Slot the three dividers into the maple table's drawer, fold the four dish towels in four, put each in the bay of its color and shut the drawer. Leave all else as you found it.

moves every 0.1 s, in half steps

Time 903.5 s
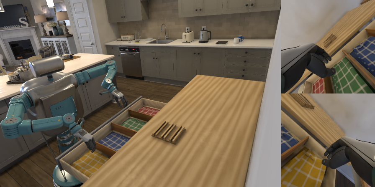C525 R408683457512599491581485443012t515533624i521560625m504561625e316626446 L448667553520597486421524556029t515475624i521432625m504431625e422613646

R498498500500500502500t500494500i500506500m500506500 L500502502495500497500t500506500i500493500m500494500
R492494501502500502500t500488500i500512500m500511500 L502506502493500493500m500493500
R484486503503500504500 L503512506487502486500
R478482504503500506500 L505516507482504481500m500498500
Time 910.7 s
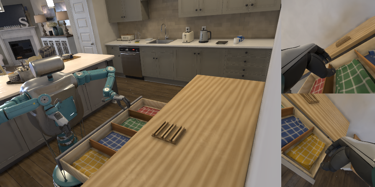C525 R372655466487599509581515443035t515522624i521572625m504572625e293609441 L453679565542584466420552530031t515476624i521430625m504430625e414631660

L501508504504470522500
L501508504504470522500
L499508506502470522500
L499506506502470522500
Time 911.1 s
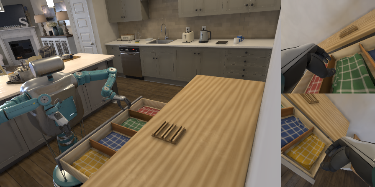C525 R372655466487599509581515443035t515522624i521572625m504572625e293609441 L452681567534591476408537512031t515476624i521430625m504430625e418632654

L501506504504470522500
L503506504504472522500
L501508506504472522500
L501508506504470522500
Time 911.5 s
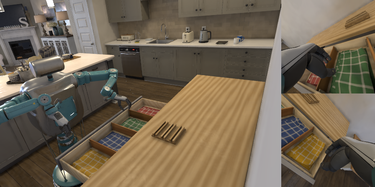C525 R372655466487599509581515443035t515522624i521572625m504572625e293609441 L452683568523596485403522492031t515476624i521430625m504430625e422632647

L499510504504468520500e518498464
L499514506503468516500e516500464
L499518506502466512500e514506465
L497520507502464512500
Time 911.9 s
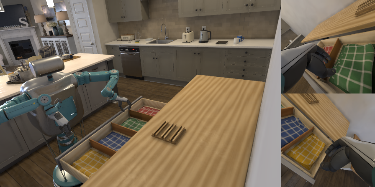C525 R372655466487599509581515443035t515522624i521572625m504572625e293609441 L451686570514599491406511469031t515476624i521430625m504430625e425633640

L495520507502464510500
L495522507502466510500
L497522507502466510500
L498522509502464510500
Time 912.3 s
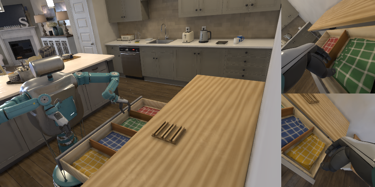C525 R372655466487599509581515443035t515522624i521572625m504572625e293609441 L450691572509600496416505445031t515476624i521430625m504430625e427636633

L496522509503464507500
L495522507503464507500e507502470
L497522507502466510500e509490470
L499522506501470508500e508490476
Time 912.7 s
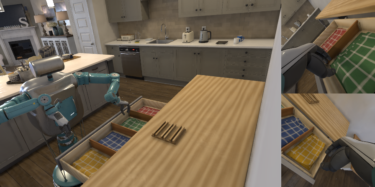C525 R372655466487599509581515443035t515522624i521572625m504572625e293609441 L450695573503600499433501426031t515476624i521430625m504430625e428637627

L497526507501476506500e504496481
L497528505501482504500e501504485
L496532503501490504500
L496536503500496502500
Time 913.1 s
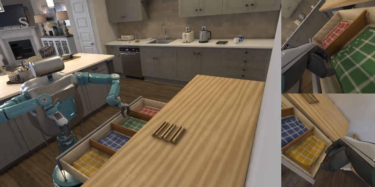C525 R372655466487599509581515443035t515522624i521572625m504572625e293609441 L449702574500600500442500419031t515476624i521430625m504430625e428638624

L498534502
L498532502
L498524502
L498516500
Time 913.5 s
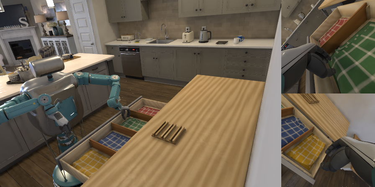C525 R372655466487599509581515443035t515522624i521572625m504572625e293609441 L448708575500600500442500419031t515476624i521430625m504430625e428641623

hold
L500502500
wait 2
L500502500
L500506500
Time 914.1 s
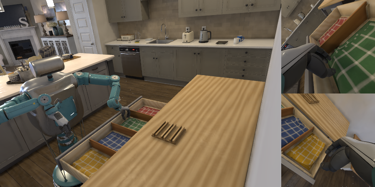C525 R372655466487599509581515443035t515522624i521572625m504572625e293609441 L448709575500600500442500419031t515476624i521430625m504430625e427641623

L500512500
L498518500
L498522502
L498522502
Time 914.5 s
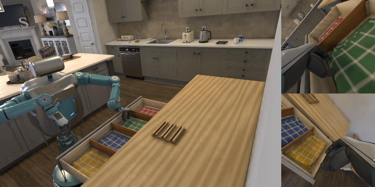C525 R372655466487599509581515443035t515522624i521572625m504572625e293609441 L448712575500600500442500419031t515476624i521430625m504430625e427643623

L500522500
L500520500
L498516500
L498510500
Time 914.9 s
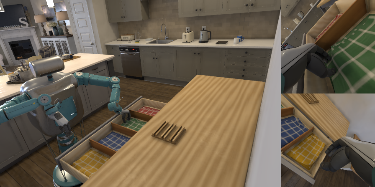C525 R372655466487599509581515443035t515522624i521572625m504572625e293609441 L448716575500600500442500419031t515476624i521430625m504430625e427645622

Lt500501501
hold
hold
hold
Lm500499500
hold
hold
Lm500499501
hold
hold
L500502500
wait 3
Lt500495500i500505500m500506500
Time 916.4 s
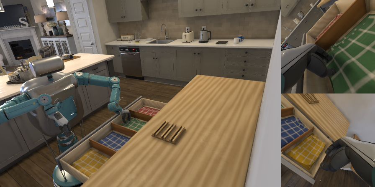C525 R372655466487599509581515443035t515522624i521572625m504572625e293609441 L448716575500600500442500419031t515476625i521430625m504430626e427645622

hold
L500504500t500494500i500505500m500506500
Lt500494500i500505500m500506500
Lt500494500i500505500m500506500
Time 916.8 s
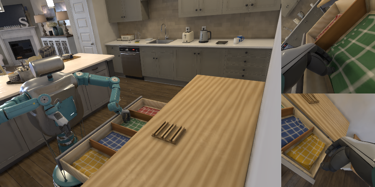C525 R372655466487599509581515443035t515522624i521572625m504572625e293609441 L448716575500600500442500418019t515471625i521435626m504437626e427645622

Lt500494500i500506500m500506500
Lt500493499i500507499m500506499
L498504500t500492499i500507499m500506499
Lt500492499i500507499m500506499
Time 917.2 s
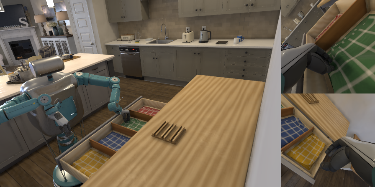C525 R372655466487599509581515443035t515522624i521572625m504572625e293609441 L448716575500600500442500418009t515466625i521439626m504445625e427645622

L498502500i500502499m500505500
Lt500498499m500505500
L500504500m500505500
Lm500505500
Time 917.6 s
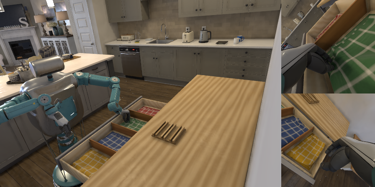C525 R372655466487599509581515443035t515522624i521572625m504572625e293609441 L448716575500600500442500418004t515465625i521441625m504450626e427645622

Lt501495499i500502500m500500499
Lt501489497i499504499m500501498
L500504498t501485495i499507497m500502497
Lt501487496
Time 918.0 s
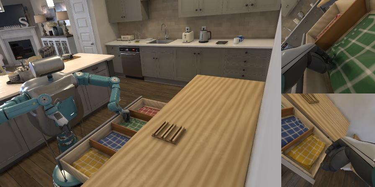C525 R372655466487599509581515443035t515522624i521572625m504572625e293609441 L448716575500600500442500418000t515460623i521442625m504451624e427645622

hold
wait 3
Li500506499
L500504500
hold
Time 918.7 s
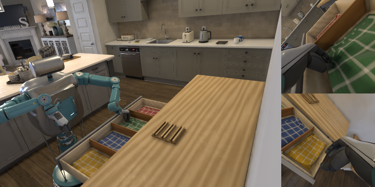C525 R372655466488599509581515443035t515522624i521572625m504572625e293609441 L448717575500600500442500418000t515457623i521443624m504451623e426645622

Lm501502500
hold
hold
L500502500m500502499
Li500506498
Lt502490496
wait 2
L500500498
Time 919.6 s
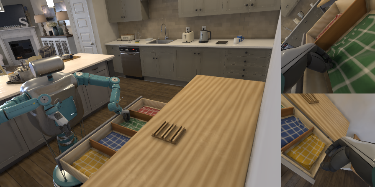C525 R372655466487599509581515443035t515522624i521572625m504572625e293609441 L448716575500600500442500418000t515458623i521444624m504452624e426645622

L500496498
L500490498
L500482498
L500478498
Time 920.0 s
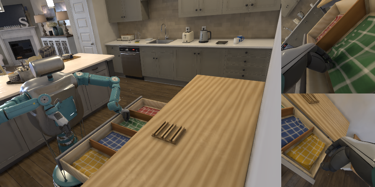C525 R372655466487599509581515443035t515522624i521572625m504572625e293609441 L448714575500600500442500419000t515458623i522444624m504453624e427644622

L502478498
L502478498
L502478498
L502478498
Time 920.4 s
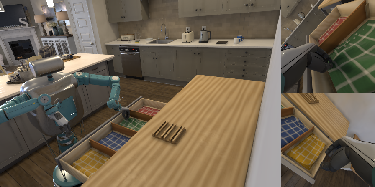C525 R372655466487599509581515443035t515522624i521572625m504572625e293609441 L448709574500600500442500419000t515457623i522444624m504453624e427643623

L502478498
L502478500
L502480500
L502486498
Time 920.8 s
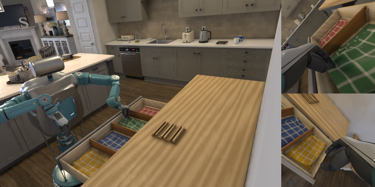C525 R372655466487599509581515443035t515522624i521572625m504572625e293609441 L449705574500600500442500419000t515457623i522444624m504453624e428641623

L502490498
hold
hold
hold
L500504502502498502500
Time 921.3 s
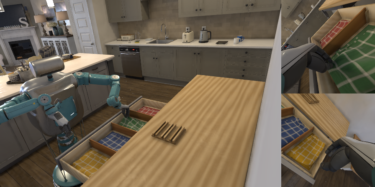C525 R372655466487599509581515443035t515522624i521572625m504572625e293609441 L449704574500600500442500419000t515457623i522444624m504453624e428640623

L501506506
L502510510502500502500
L504514511501500504500
L505516513501500504500
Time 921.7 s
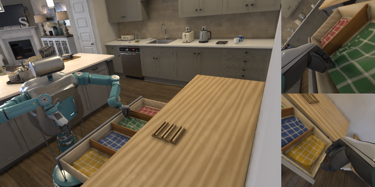C525 R372655466487599509581515443035t515522624i521572625m504572625e293609441 L449706575498600501443500418000t515457623i522444624m504453624e427641624

L505516515503500504500
L503518516503500504500
L503518514503500504500
L504520509
